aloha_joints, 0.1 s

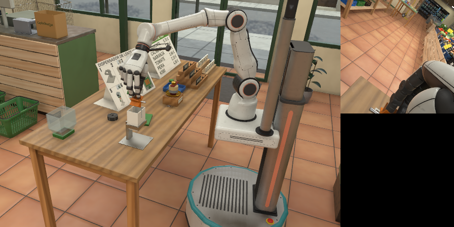R joints -19 12 93 24 70 -99, 555 330 262, 2 9 -100, 15 98 9, 0, tips 21 57 176, 34 76 178, 8 76 178, -14 61 79, -31 59 72. Torso joints 430. Base. Camera 149 1559 851, 17 -86 -47, -97 -22 4
[-0.338, 0.213, 1.618, 0.411, 1.229, -1.722, 0.00, 0.021, 0.057, 0.176, 0.034, 0.076, 0.178, 0.008, 0.076, 0.178, -0.014, 0.061, 0.079, -0.031, 0.059, 0.072, 0.430, 0.000, 0.000, 0.000]

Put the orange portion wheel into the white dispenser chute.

[-0.347, 0.236, 1.621, 0.401, 1.209, -1.712, 0.00, 0.022, 0.073, 0.170, 0.032, 0.068, 0.175, 0.008, 0.067, 0.174, -0.015, 0.061, 0.079, -0.030, 0.059, 0.072, 0.430, 0.000, 0.000, 0.000]
